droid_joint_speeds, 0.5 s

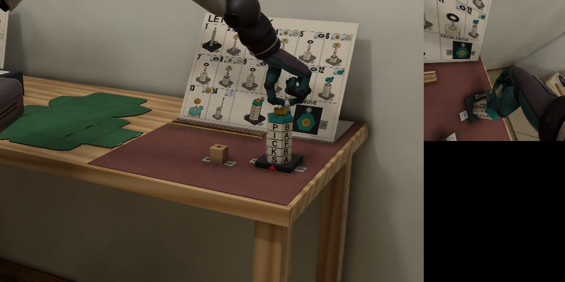R joints 56 54 -37 77 67 30 -52, 215 -642 120, -2 0 -100, 31 -95 0, 4, tips 18 33 107, 18 58 108, 7 45 63, -10 43 56, -22 42 51. Torso joints 746. Base. Camera -1031 -537 465, 95 4 -32, 5 -100 1

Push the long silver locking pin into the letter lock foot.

[0.00, 0.00, 0.00, 0.00, 0.00, 0.00, -0.01, 0.90, 0.000, -0.005, 0.000, -0.002, 0.010, 0.000, 0.000, -0.005, 0.019, 0.001, -0.003, 0.009, 0.001, -0.006, 0.010, 0.000, 0.000, 0.000, 0.000]
